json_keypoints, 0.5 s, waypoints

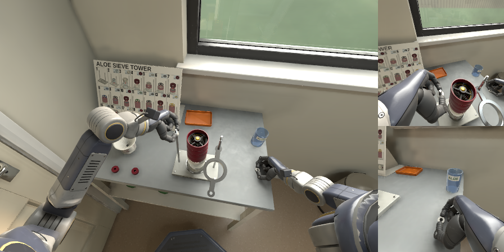R 378 -322 -1, 15 55 -82, 96 -26 0, 5, tips 18 32 106, 19 60 108, 6 44 65, -10 42 58, -21 41 53. L 440 2 223, -15 -55 -82, -97 26 0, 4, tips 18 -33 106, 19 -60 108, 7 -44 68, -10 -41 60, -21 -41 54. Base. Head -5 52. Camera 107 -8 684, 62 -5 -78, -9 -100 0
{"right": {"points": [360.0, -387.9, 97.4, 366.1, -318.3, -1.0, 390.3, -324.9, -1.0], "thumb": [18.3, 32.1, 106.3], "index": [18.6, 60.0, 107.7], "middle": [6.3, 44.5, 64.9], "ring": [-10.0, 42.1, 57.7], "little": [-21.3, 41.3, 52.6]}, "left": {"points": [457.7, 68.5, 320.8, 427.8, 5.2, 222.6, 451.4, -1.1, 222.5], "thumb": [17.9, -32.5, 106.1], "index": [18.6, -60.3, 108.5], "middle": [6.5, -43.7, 68.2], "ring": [-9.5, -41.1, 60.0], "little": [-21.4, -40.6, 54.3]}, "base": [0.0, 0.0, 0.000], "head": [-0.089, 0.900]}

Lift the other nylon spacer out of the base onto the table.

{"right": {"points": [359.7, -388.1, 96.1, 367.5, -319.1, -2.3, 387.9, -324.7, -2.3], "thumb": [17.5, 34.0, 105.0], "index": [19.0, 56.0, 106.5], "middle": [6.3, 44.4, 65.0], "ring": [-10.1, 42.2, 57.3], "little": [-20.8, 41.4, 52.7]}, "left": {"points": [457.9, 68.4, 329.1, 429.3, 4.8, 230.9, 450.2, -0.9, 230.8], "thumb": [17.8, -33.9, 105.1], "index": [18.3, -57.7, 106.9], "middle": [6.5, -43.7, 67.5], "ring": [-9.6, -41.3, 59.9], "little": [-21.2, -40.6, 54.2]}, "base": [-0.1, 0.1, 0.000]}
